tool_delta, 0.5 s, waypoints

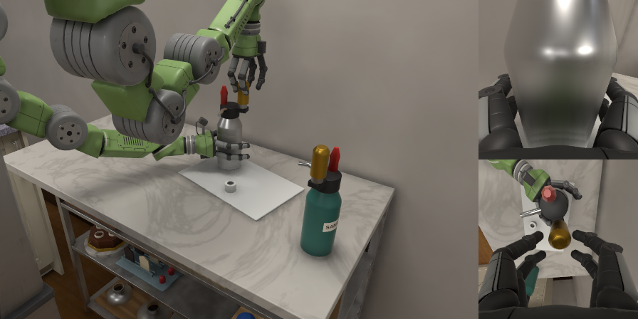R 32 349 1056, 0 100 0, 60 0 80, 44, tips 18 -30 146, 18 30 147, -18 30 146, -18 -30 146. L 21 546 1091, 98 0 18, 18 0 -98, 113, tips 19 64 146, 18 -65 146, -18 -65 147, -18 65 147. Base. Camera 1556, 1 49 87, 100 -2 0

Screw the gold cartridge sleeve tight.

R478500470500500503500t500500500i500500500m500500500r500500500 L500500500500500500501t500500500i500501500m500500500r500501500 B500500500
